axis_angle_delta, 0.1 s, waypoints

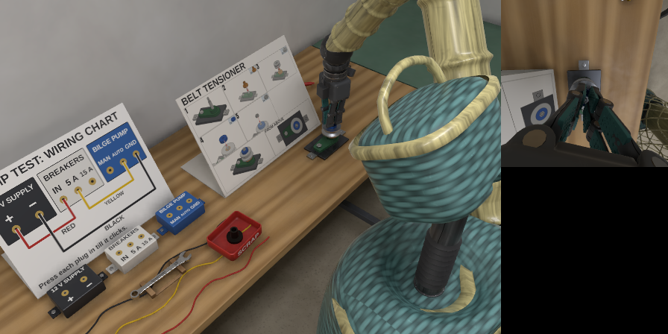R 667 -448 939, 0 1 -100, -98 19 0, 8. Base. Camera -140 439 1874, 59 -42 -69, -63 -78 -6

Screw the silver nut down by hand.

position: -0.1 0.0 -0.1; rotation: -0.33 0.01 -0.94 1.3; gripper: 0.0
base: 0.0 0.0 0.0
